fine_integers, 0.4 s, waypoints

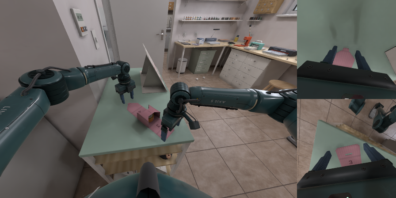R 380 -105 36, -1 0 -100, -72 70 0, 101. L 610 132 35, 0 0 -100, 71 -70 0, 57. Base. Head 0 39. Camera 115 0 437, 78 0 -63, 0 -100 0
37973,-10469,3634,12192,-28880,1,10142,60989,13224,3512,28959,12128,14,5708,0,0,0,-16,6802

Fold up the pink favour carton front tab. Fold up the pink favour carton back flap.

37903,-10279,1102,12202,-28886,6,10140,61055,13226,1117,28954,12121,7,3577,2,7,4,1,6808
